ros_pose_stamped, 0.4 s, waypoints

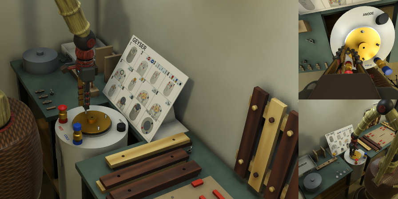R 414 127 90, -1 0 -100, 0 -100 0, 20. Base. Camera 5 -1181 986, 40 74 -54, 90 -43 7
pose: {position: {x: 0.4136, y: 0.1269, z: 0.0897}, orientation: {x: -1.000, y: 0.001, z: 0.003, w: 0.002}}
gripper: {position: 0.0204}
base: {forward: 0.0000, left: 0.0000, turn_left: 0.000}

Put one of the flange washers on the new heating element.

pose: {position: {x: 0.4156, y: 0.1245, z: 0.0821}, orientation: {x: -1.000, y: 0.005, z: 0.000, w: 0.000}}
gripper: {position: 0.0171}
base: {forward: -0.0007, left: 0.0005, turn_left: 0.000}
